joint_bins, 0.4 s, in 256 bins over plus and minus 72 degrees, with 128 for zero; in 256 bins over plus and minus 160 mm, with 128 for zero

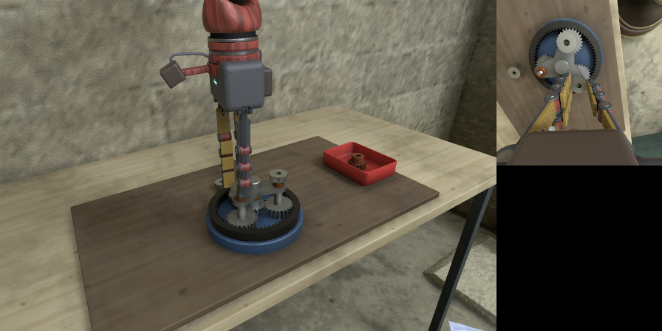R joints 7 17 38 92 0 33 127, 568 -60 121, 0 0 -100, -72 69 0, 27. Torso joints 262. Base. Camera 349 308 367, 43 -78 -46, -88 -47 -3

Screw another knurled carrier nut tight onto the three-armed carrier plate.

128 128 128 128 129 127 127 81 128 128 128 128
